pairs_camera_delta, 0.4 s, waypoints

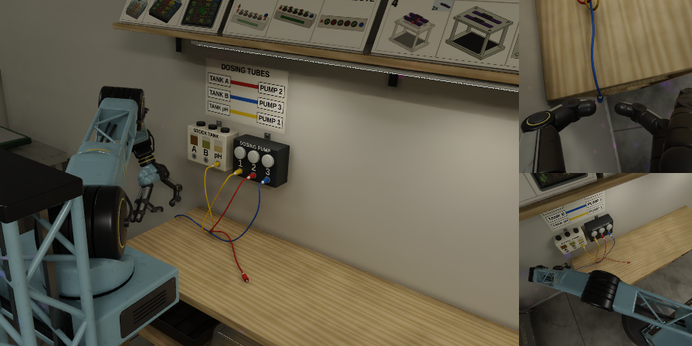R -344 131 1744, 37 92 11, -77 37 -52, 28, tips 0 -27 158, 30 123 159, 0 24 160, -30 125 157. Base. Camera 1632, 5 -93 -37

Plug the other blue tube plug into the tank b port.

position x=+11 y=+44 z=+34 rotation rx=-1.7 ry=-0.9 rz=-1.3 grip=+1 thumb thumb_x=+0 thumb_y=+0 thumb_z=+0 index index_x=+0 index_y=+3 index_z=-3 middle middle_x=+0 middle_y=+0 middle_z=+0 ring ring_x=+0 ring_y=+0 ring_z=+0 | base forward=+0 left=+0 turn_left=+0.0
